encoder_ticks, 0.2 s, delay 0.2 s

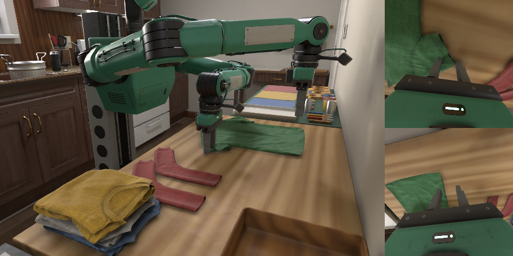R joints 103 23 -97 65 -78 93 -139, 732 -162 162, 0 1 -100, 1 -100 -1, 36. L joints 81 -8 -87 84 81 -94 92, 472 -194 14, -1 0 -100, 2 -100 0, 37. Torso joints 503. Base. Camera 778 -946 352, -42 85 -32, 90 44 -1
3224,2314,940,2787,1162,3104,464,36,2972,1960,1063,3007,2968,981,3100,37,503,0,0,2048

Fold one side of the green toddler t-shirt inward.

3224,2314,940,2784,1162,3104,462,36,2967,1961,1058,3007,2964,984,3099,32,503,0,0,2048
